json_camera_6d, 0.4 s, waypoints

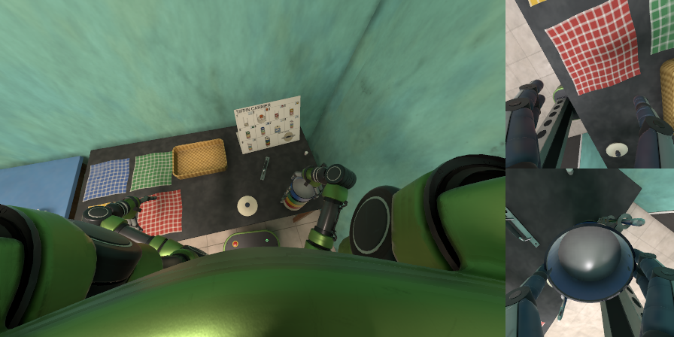R 242 84 788, 0 44 90, 74 61 -30, 112, tips 0 -65 146, 12 64 147, -12 64 147. L -497 208 786, 0 43 90, 24 -87 42, 126, tips 0 75 145, 12 -74 147, -12 -74 147. Base. Camera 1002, 0 -43 -90
{"right": {"position": [0.242, 0.084, 0.788], "rotation": [0.675, -0.665, 0.321, 0.738, 0.606, -0.297], "gripper": 0.112, "thumb": [0.000, -0.065, 0.146], "index": [0.012, 0.064, 0.147], "middle": [-0.012, 0.064, 0.147]}, "left": {"position": [-0.497, 0.208, 0.786], "rotation": [-0.970, -0.220, 0.106, 0.244, -0.874, 0.420], "gripper": 0.126, "thumb": [0.000, 0.075, 0.145], "index": [0.012, -0.074, 0.147], "middle": [-0.012, -0.074, 0.147]}, "base": [0.000, 0.000, 0.000]}

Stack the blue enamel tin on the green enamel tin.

{"right": {"position": [0.243, 0.089, 0.799], "rotation": [0.675, -0.665, 0.320, 0.738, 0.606, -0.297], "gripper": 0.097, "thumb": [0.000, -0.043, 0.149], "index": [0.012, 0.044, 0.149], "middle": [-0.012, 0.041, 0.149]}, "left": {"position": [-0.497, 0.208, 0.786], "rotation": [-0.970, -0.220, 0.106, 0.245, -0.874, 0.420], "gripper": 0.126, "thumb": [0.000, 0.075, 0.145], "index": [0.012, -0.074, 0.147], "middle": [-0.012, -0.074, 0.147]}, "base": [0.000, 0.000, 0.000]}
